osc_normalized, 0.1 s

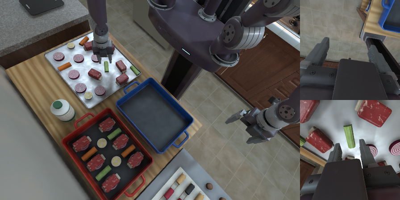R 367 -238 69, 0 1 -100, 84 -55 -1, 44. L 217 446 231, 0 0 -100, 1 -100 0, 94. Base. Camera 638 256 774, -38 -21 -90, -72 67 15

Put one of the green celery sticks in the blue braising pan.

[-0.005, 0.001, -0.036, 0.000, 0.000, 0.000, 0.07, 0.000, 0.000, 0.000, 0.000, 0.000, 0.000, -1.00, 0.000, 0.000, 0.000]
